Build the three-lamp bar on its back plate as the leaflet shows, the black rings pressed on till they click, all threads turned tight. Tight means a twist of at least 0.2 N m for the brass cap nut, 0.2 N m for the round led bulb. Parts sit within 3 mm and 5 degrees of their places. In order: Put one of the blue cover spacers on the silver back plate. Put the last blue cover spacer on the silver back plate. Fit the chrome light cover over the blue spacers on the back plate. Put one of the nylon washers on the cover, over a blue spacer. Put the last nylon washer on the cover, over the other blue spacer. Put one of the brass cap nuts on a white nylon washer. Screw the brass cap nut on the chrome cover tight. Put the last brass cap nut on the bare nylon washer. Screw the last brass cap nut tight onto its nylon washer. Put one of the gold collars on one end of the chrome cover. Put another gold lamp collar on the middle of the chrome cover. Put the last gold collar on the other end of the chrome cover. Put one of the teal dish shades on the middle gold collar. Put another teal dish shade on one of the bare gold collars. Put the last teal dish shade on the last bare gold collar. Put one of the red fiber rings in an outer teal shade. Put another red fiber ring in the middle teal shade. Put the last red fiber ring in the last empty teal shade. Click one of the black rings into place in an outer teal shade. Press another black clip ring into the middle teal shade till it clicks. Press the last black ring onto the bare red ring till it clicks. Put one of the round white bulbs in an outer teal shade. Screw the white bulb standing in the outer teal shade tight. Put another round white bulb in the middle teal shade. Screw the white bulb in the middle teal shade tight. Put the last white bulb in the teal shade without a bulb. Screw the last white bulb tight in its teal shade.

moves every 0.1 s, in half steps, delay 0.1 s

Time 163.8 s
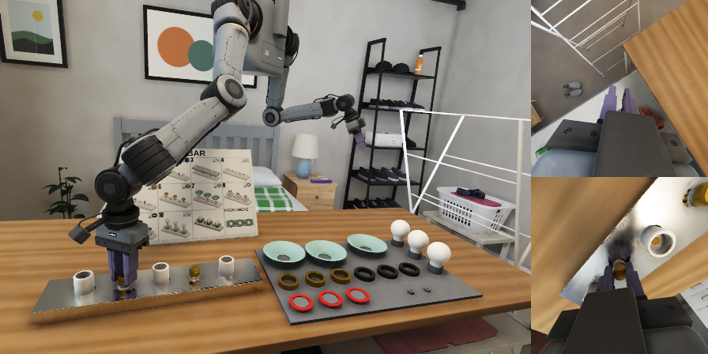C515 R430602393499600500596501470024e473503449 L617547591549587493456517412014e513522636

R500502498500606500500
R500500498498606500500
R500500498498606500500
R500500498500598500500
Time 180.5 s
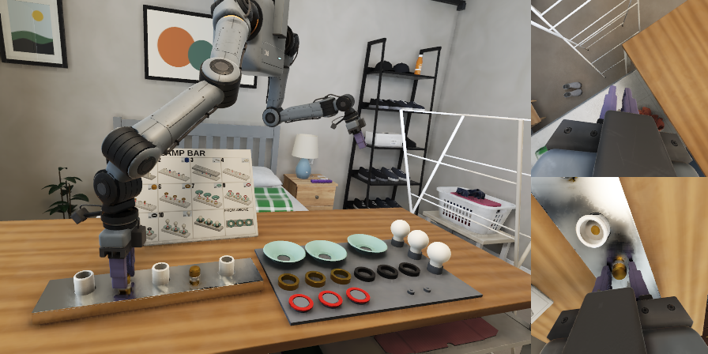C515 R430603392500600501517501401033e472495441 L617547591549587493456517412014e513523636

R498500500498398500500
R502500502500398500500
R500500500500398500500
R500500498500398500500
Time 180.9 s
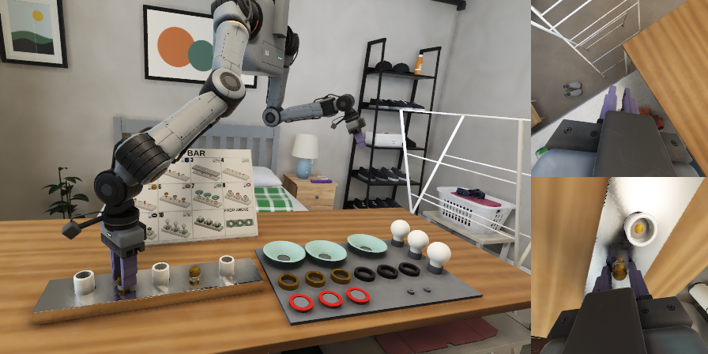C515 R431603392500600501582501443033e473501447 L617547591549587493456517412014e513522636

R498500500500398500500
R500500500500398498500
R500502500498398498500
R500502500498398500500e491532545
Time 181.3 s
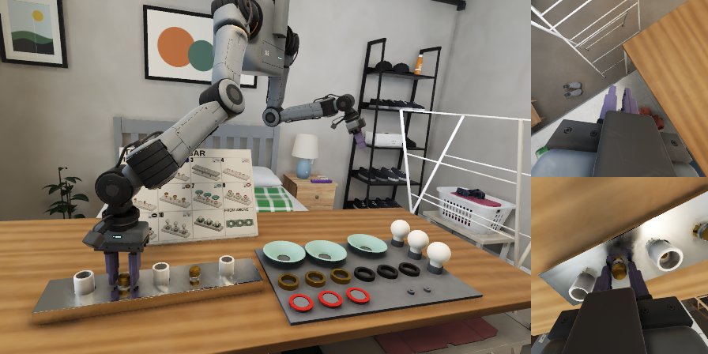C515 R431603392500600501598500517033e472506453 L617547591549587493456517412014e513522636

R500500500500398500500
R500500500500398500500
R498500498498398500500
R500502502500400498500
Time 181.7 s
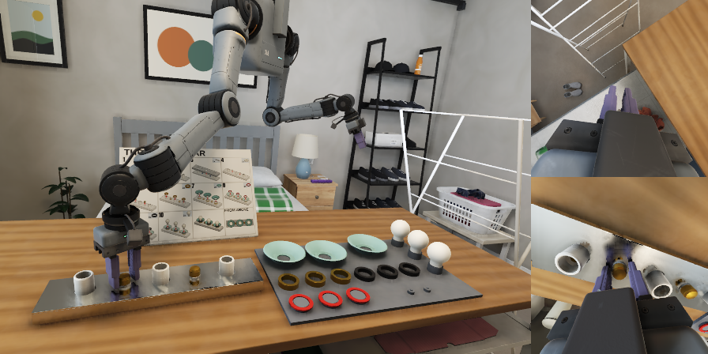C515 R431603392499600500557500582033e469513462 L617547591549587493456517412014e513522636

R500500500500400498500
R500498498498398500500
R500500500498398500500
R500502502500398498500
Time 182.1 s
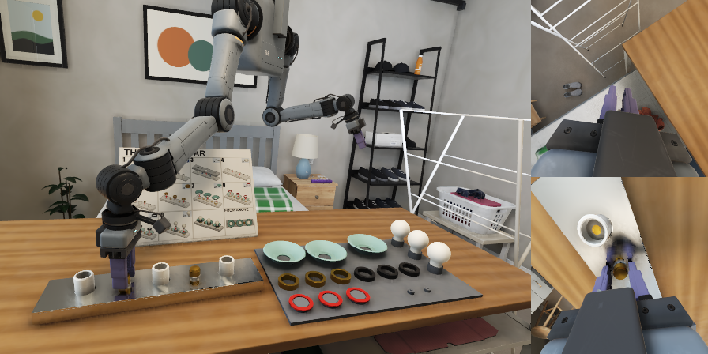C515 R431603392499600500482500598033e464516469 L617547591549587493456517412014e513522636

R498500498500398500500
R498498498500398500500
R500500502500400498500
R500500500500406498500
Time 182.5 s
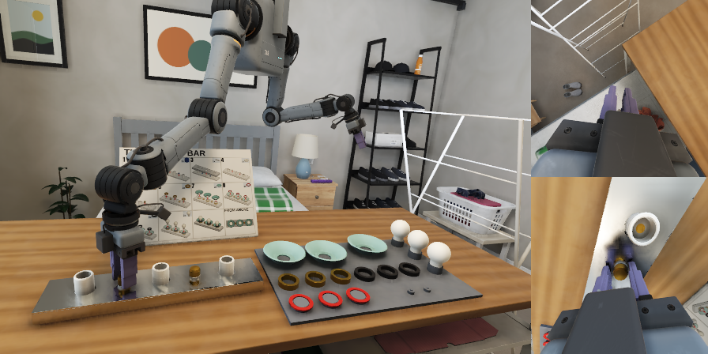C515 R431603392499600500424499565033e458517473 L617547591549587493456517412014e513522636

R500500500500442500500
hold
R502500500500498498500
hold
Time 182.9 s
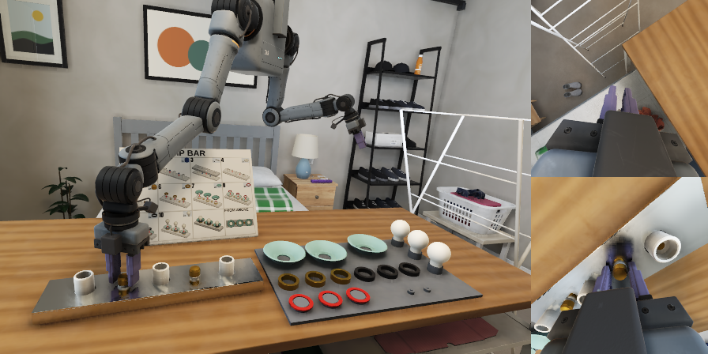C515 R431603392499600500401499515033e455517474 L617547591549587493456517412014e513522636

hold
R500500500500502500489
hold
hold
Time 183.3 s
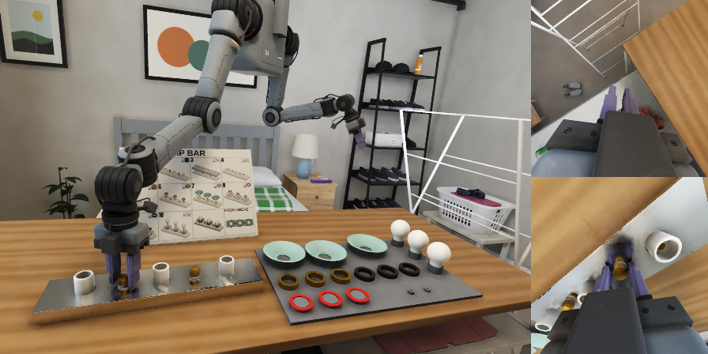C515 R431603392500600500401500515033e455517473 L617547591549587493456517412014e513522636

hold
hold
hold
R500500500500500500496
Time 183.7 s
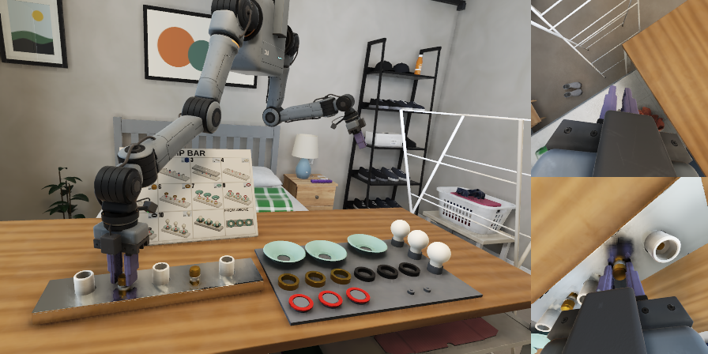C515 R431603392500600500401500516024e455517473 L617547591549587493456517412014e513522636

hold
R500500500500506500500
R500500500500542500500
R500500500500582500500
R500500500500600500500
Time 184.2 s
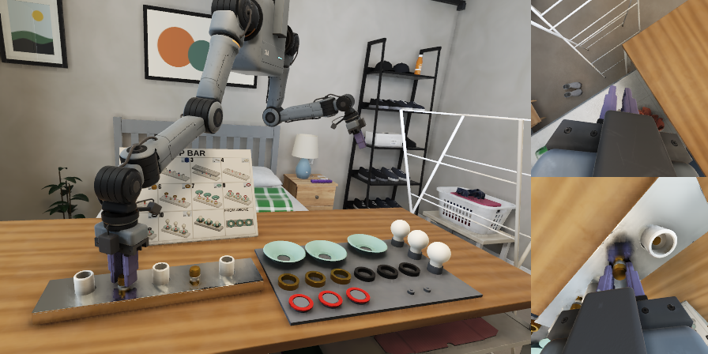C515 R431603392500600500407500537024e456517473 L617547591549587493456517412014e513522636

R500500500500604500500
R500500500500604500500
R500500500500604500500
R500500498500604500500
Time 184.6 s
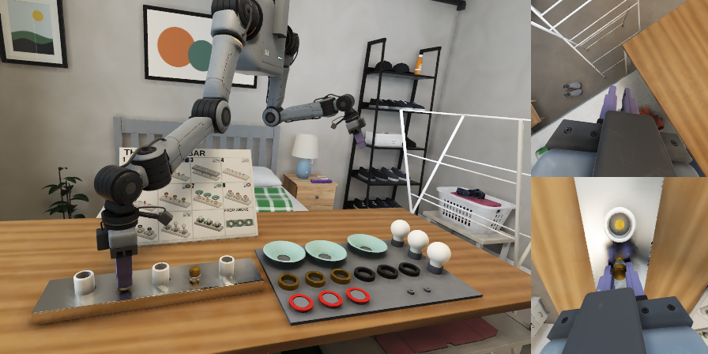C515 R430603392500600500451500587024e462517471 L617547591549587493456517412014e513522637

R500500498500604500500e523492476
R500500500500604500500
R500500500500604500500
R500500500500604500500
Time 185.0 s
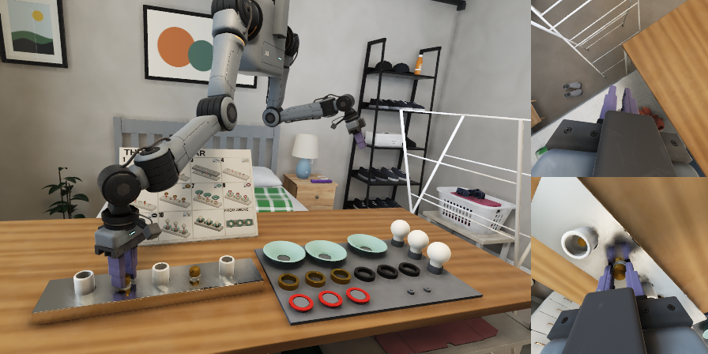C515 R430603392500600500528500596024e467515465 L617547591549587493456517412014e513523636

R500500498500604500500
R500500498500604500500
R500500500500602500500
R500500500500602500500
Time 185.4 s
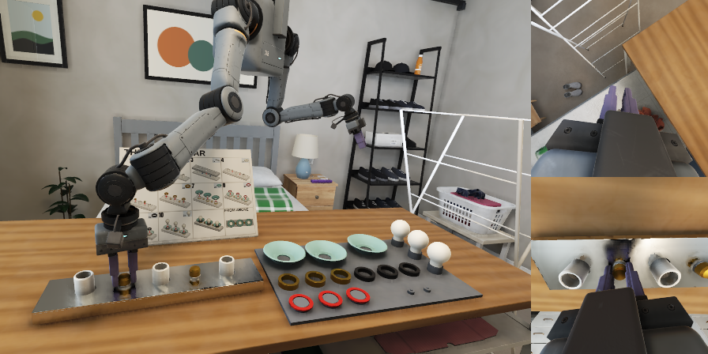C515 R430603392500600500592500539024e471509457 L617547591549587493456517412014e513523636

R500500500500604500500
R500500498500604500500
R500500498500604500500
R500500500500602500500
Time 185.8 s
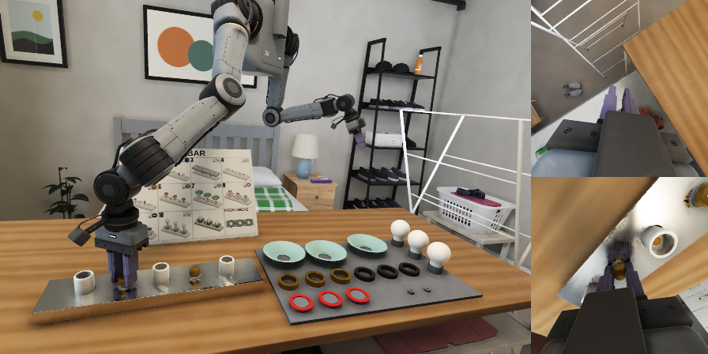C515 R431603392500600500593500463024e472503449 L617547591549587493456517412014e513523636

R500500500500602500500
R500500500500602500500
R500500498500602500500
R500500498500604500500e496480483
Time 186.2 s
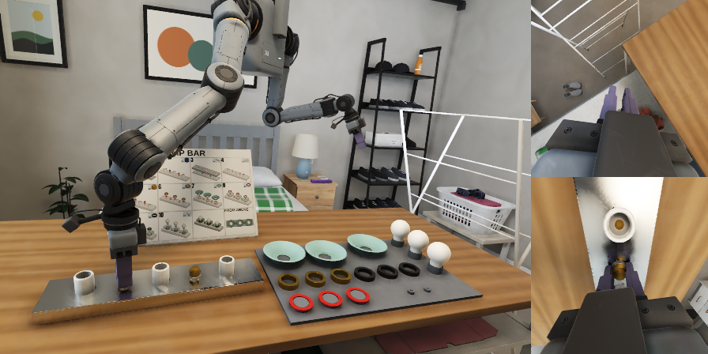C515 R431603392500600500548500412024e472497443 L617547591549587493456517412014e513523636

R500500500500596500500
R500500500500558500500
R500500500500520500500
hold
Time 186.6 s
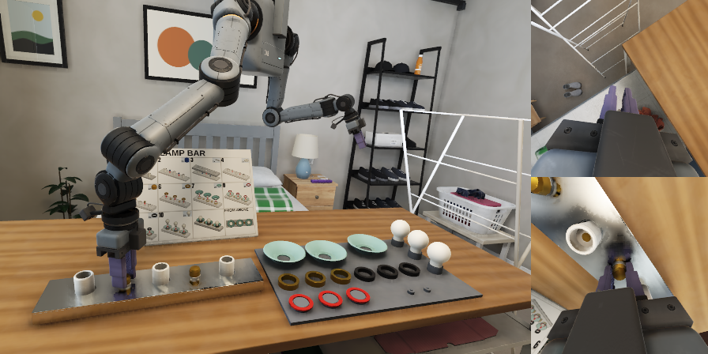C515 R431603392500600500485500401024e472494440 L617547591549587493456517412014e513523636

hold
R500500500500500500510
R500500500500500500509
hold
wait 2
